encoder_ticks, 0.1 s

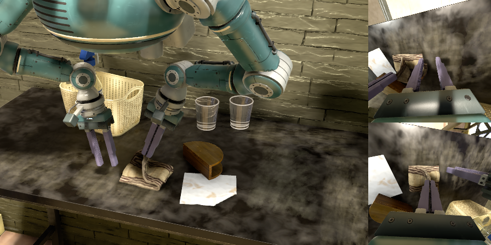R joints 41 17 -102 105 44 -61 74, 122 42 91, -16 33 -93, -33 87 36, 3. L joints -45 27 -28 123 4 -62 58, 56 127 56, 8 -19 -98, -36 91 -20, 32. Torso joints 682. Camera -572 -690 682, 67 59 -45, 67 -74 1
2515,2247,882,3244,2550,1359,2895,3,1533,2359,1733,3452,2089,1342,2709,32,682

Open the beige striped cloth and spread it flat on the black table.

2521,2255,886,3245,2567,1367,2882,5,1540,2351,1727,3448,2088,1339,2707,32,682
